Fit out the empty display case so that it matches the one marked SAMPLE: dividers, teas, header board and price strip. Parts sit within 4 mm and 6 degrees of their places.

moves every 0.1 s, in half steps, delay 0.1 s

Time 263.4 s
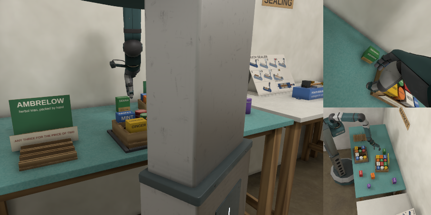C514 R460554523505600500476501597052t515513624i522580626m504580626e472417469

R445500592507474488500
R456500573506480490500
R468500552505486493500
R481500529504492496500
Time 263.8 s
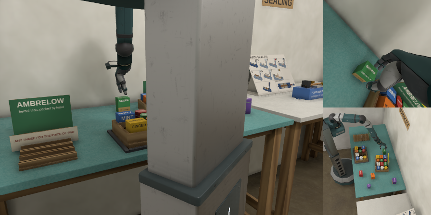C514 R449554543514599506458501591052t515513624i522580626m504580626e467426470

R493500512
hold
R499500498500500500500
R499500498
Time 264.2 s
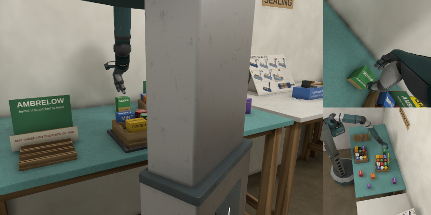C514 R447554547516598508454500589052t515513624i522580626m504580626e467429470

hold
R500512500t500498500i500503499m500503499
R501534497
R501548497t500498500m500502500
R502546499
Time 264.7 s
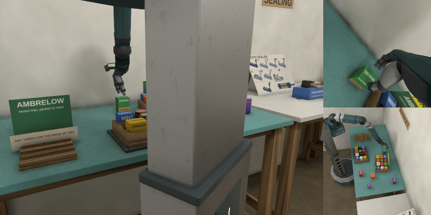C514 R446557547516598508454500589055t515512624i522582625m504582625e466432470

R500532500
hold
R499502498
hold
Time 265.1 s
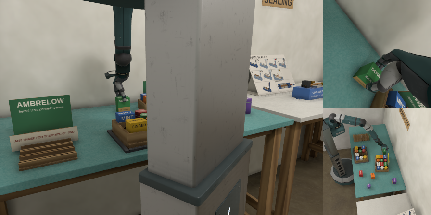C514 R447564547516598508454500589056t515511624i522583625m504583625e467439469

hold
Rt500506500i499495501m500490500
hold
Ri500495500m500495500
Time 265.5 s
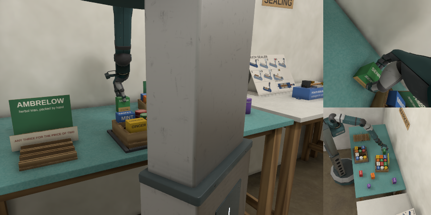C514 R447564546516598508454500589054t515512624i521582625m504581626e467439469

Rt500504500i500495500m500497500
Rt500501500i500498500m500499500
Rt500504500i500497500m500497499
Rt500507499i500496499m500496499
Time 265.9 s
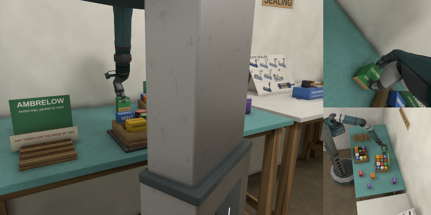C514 R447564546516598508454500589044t515516624i521576626m504575626e467439469

hold
R502486499t500508499i500495499m500495499
R507464496m500495499
R525440488500504500500
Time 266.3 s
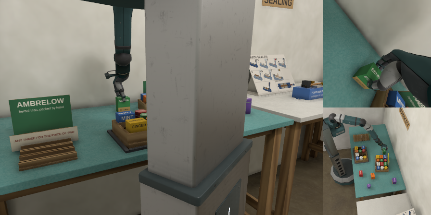C514 R447563546516598508454500589042t515517624i521575625m504574625e467438469

R549424473500508500500
R572422460500510500500
R585428451500514500500
R592444443498516501500
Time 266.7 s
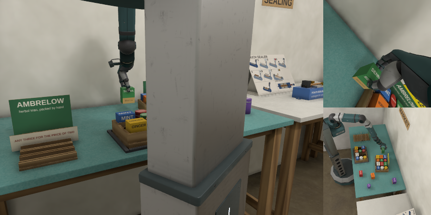C514 R456549541516598508458499591042t515517624i521574625m504574625e471420470

R598460436497516499500
R601478430497518499500
R604492426500520500500
R604500426500520500500
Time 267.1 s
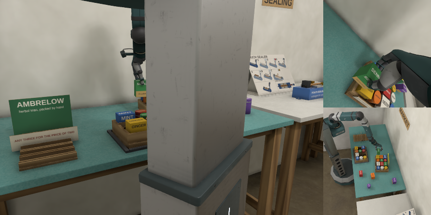C514 R475540528517598506470500595042t515517624i521574625m504574625e481405467

R602502427497522499500
R596502433497522499500
R586502440499520498500
R569502450499516498500
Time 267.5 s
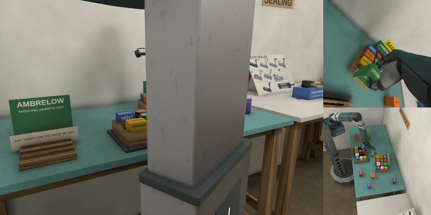C514 R495540513517598503485500599042t515517624i521574625m504574625e493401466

R549500464499512498500
R531500480
R516500492500504500500
R505500497
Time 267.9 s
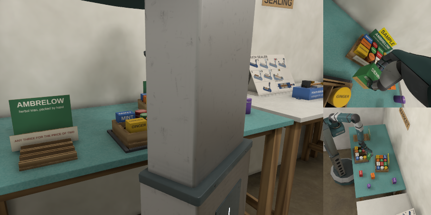C514 R506540505518598501493500600042t515517624i521574625m504574625e500400465

hold
hold
B497500504
B490500515
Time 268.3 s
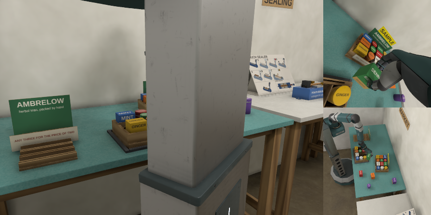C514 R506540505518598501494500600042t515517624i521574625m504574625e501400465

B480499531
R501498497 B469499547
R501498497500498500500 B461498558
B455497566
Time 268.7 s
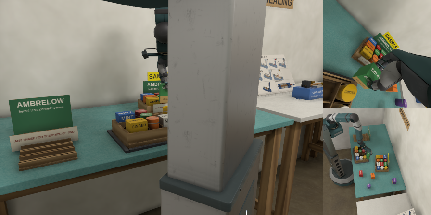C514 R501540500518598503484500599042t515517624i521574625m504574625e500400460

R500500500 B452497571
B452497570
R500500500 B455497567
B460498560
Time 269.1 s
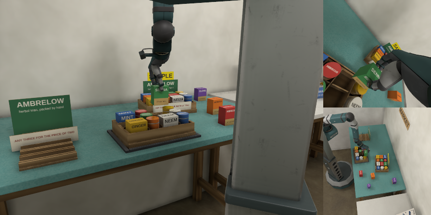C514 R493540488517598507463500593042t515517624i521574625m504574625e500400449

B469498546
B479499532
B489499516
R500500502
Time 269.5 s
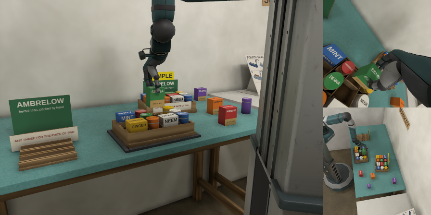C514 R490540480516598509452500588042t515517624i521574625m504574625e501400441

hold
hold
R500500500
hold
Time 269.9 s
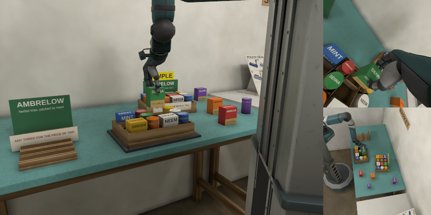C514 R490540480516598509452500588042t515517624i521574625m504574625e502400441

hold
R496504502502498498500
R494512502504496498500
R496532500504496498500
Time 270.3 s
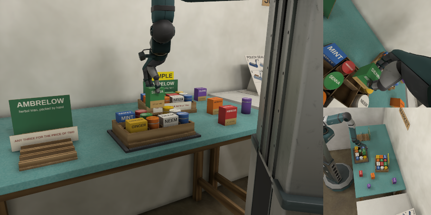C514 R490541480516598510451500587042t515517624i521574625m504574625e502400441

R498548500
R498550500
R500542500
R502548500
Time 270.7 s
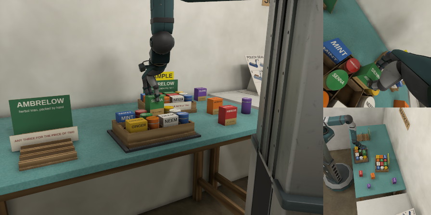C514 R489550480517598511450499587042t515517624i521574625m504574625e500409443

R502556500
R500552500
R500538500
R500520498
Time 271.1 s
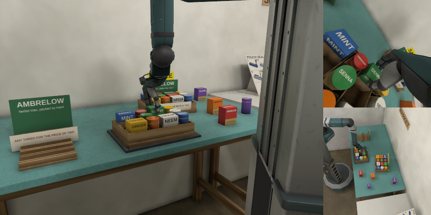C514 R490560481517598511450499587042t515517624i521574625m504574625e500419446

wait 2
Rt500506499i500498500m500497499
Rt500502500i500499500m500499500
Rt500499500i500501500m500501500
Rt500497500i500503500m500503500
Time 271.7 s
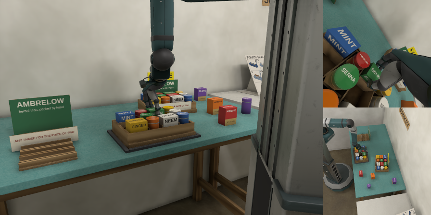C514 R490562480517598511450499587043t515516624i521575625m504574626e500422446

Rt500496500i500504500m500504500
hold
Rt500499500
Ri500501500m500502500
R500496500
R500476500i500501500
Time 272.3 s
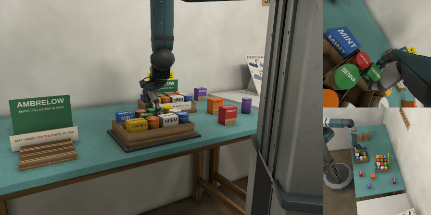C514 R490562480517598511450499587050t515513624i521579625m504579626e500422446

R506456502500502500500
R542458509498514504500
R582472518496528506500
R609488526496538508500
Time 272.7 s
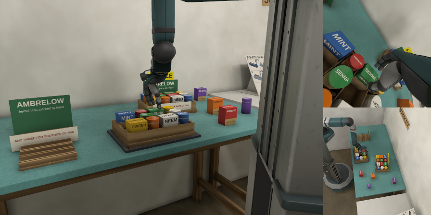C514 R493555481517598510454499589051t515513624i521579625m504580626e502415446

R621496529498542508500
R625500527498542508500
R625500525498542508500
R627500525498540508500
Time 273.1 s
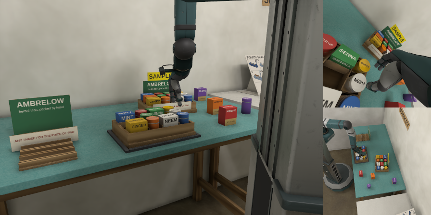C514 R516554486512599504481499598051t515513624i521579625m504580626e519414447

R627500525500540508500
R627500525500538508500
R623500525500536508500
R613498521500532508500
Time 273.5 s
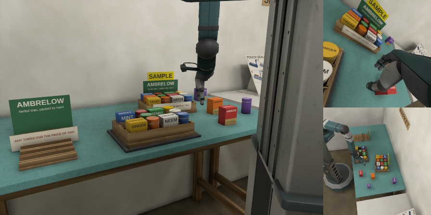C514 R541554492506600500510499600051t515513624i521579625m504580626e536415447

R596498518500528506500
R572500512502520504500
R548500509502512502500
R526500503500506500500
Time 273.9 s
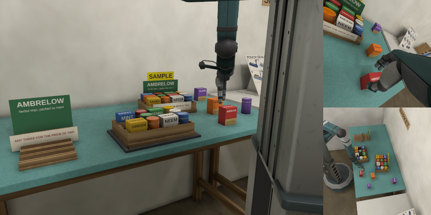C514 R560554496501600500530500596051t515513624i521579625m504580626e548416444

R510498500500502500500
hold
hold
R498500500 B500500500
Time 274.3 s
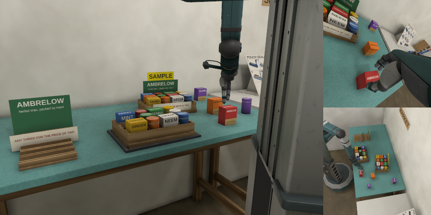C514 R564554496500600500532500595051t515513624i521579625m504580626e549417444

B496500504
B487500512
R502500500 B477500520
B468500523
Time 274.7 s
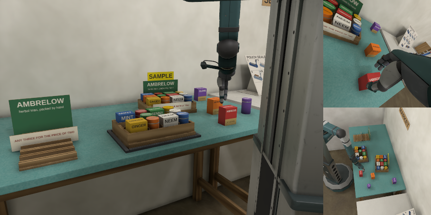C514 R560554497500600500528500596051t515513624i521579625m504580626e549417444

B461500528
R498500500 B453499538
B446499547
B440498554
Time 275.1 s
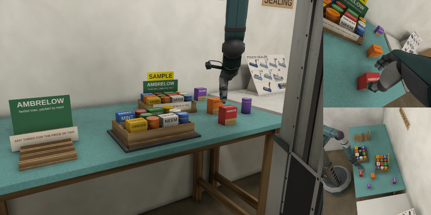C514 R562554497500600500517500599051t515513624i521579625m504580626e556417442

R502500500 B435498559
B433498564
B430497568
B429497572
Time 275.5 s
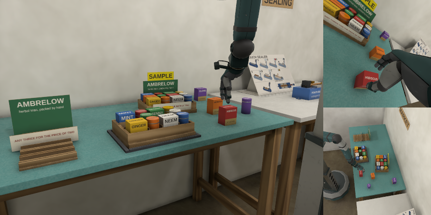C514 R565554497500600500499500600051t515513624i521579625m504580626e568417442

B429497571
B431497570
B434497570
B438497566
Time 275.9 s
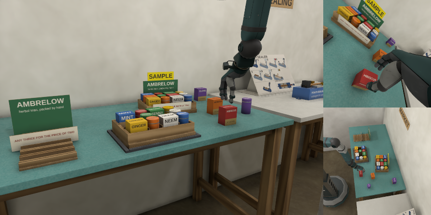C514 R566554497500600500478500598051t515513624i521579625m504580626e580417444

B443497560
B449498552
B455498545
B463499537
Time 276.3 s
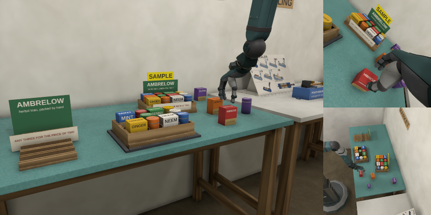C514 R567554497500600500462500593051t515513624i521579625m504580626e590417448

B472499529
B482500519
R499500499 B492500510
R500500500
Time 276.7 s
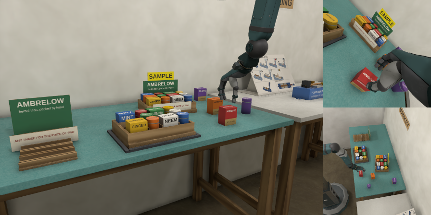C514 R567554497500600500455500589051t515513624i521579625m504580626e594417450

hold
hold
hold
R504518499499502501500t500498500i500502500m500502500 B500500500
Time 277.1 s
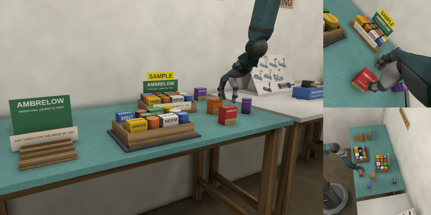C514 R567554497500600500455500589051t515513624i521579625m504580626e595417450

R504538496t500497500i500503500m500503500
R503544497
R501534499
R501520499
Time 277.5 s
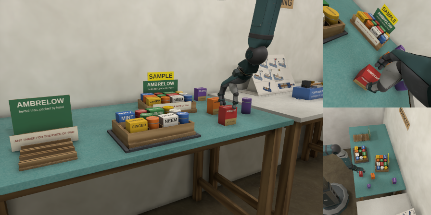C514 R568561497500600499456500590056t515511624i521582625m504582626e594422451

hold
hold
hold
Rt501506500i500495500m500495500
hold
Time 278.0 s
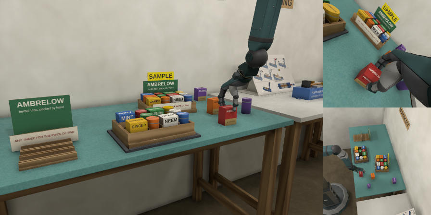C514 R568562497500600500456500590057t515511624i521582625m504582626e594425451

Ri500495500m500495500
Rt500504500i500495500m500494500
Rt500504500i500495500
Rt500499500
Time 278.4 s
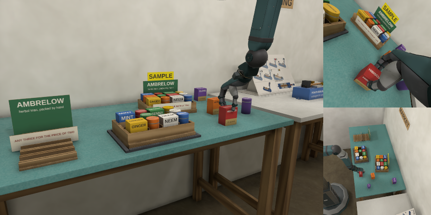C514 R568562497500600500456500590044t515517624i521576625m504576626e594425451

Rt500503500i500499500m500500499
Rt500508499i500497500m500499499
R499486501
R493460502t500509498i500495499m500496499
R477430500500496500500t500508499
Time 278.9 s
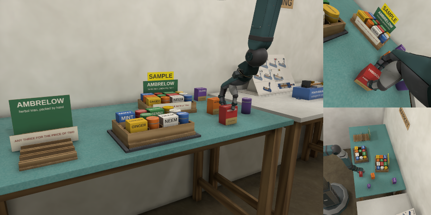C514 R567560497500600500456500590042t515518624i521575626m504575625e594424451

R453406502500492500500m500495499
R434408505500488500500t501508499
R421428504500486500500
R425454503500488500500
